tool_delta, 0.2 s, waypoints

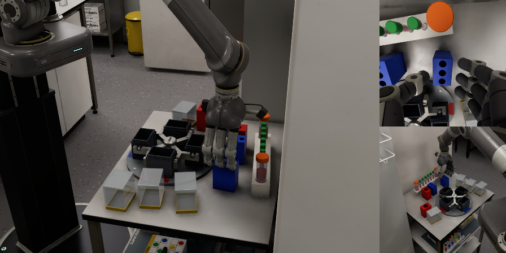R 80 688 1050, 0 100 0, -36 0 -93, 49, tips 0 -37 176, 30 35 179, 0 35 178, -30 36 178. Base. Camera 1637, -1 50 87, 100 2 0

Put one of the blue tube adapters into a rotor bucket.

R500500504500500500501t500499500i500500500m500500500r500500500 B500500500
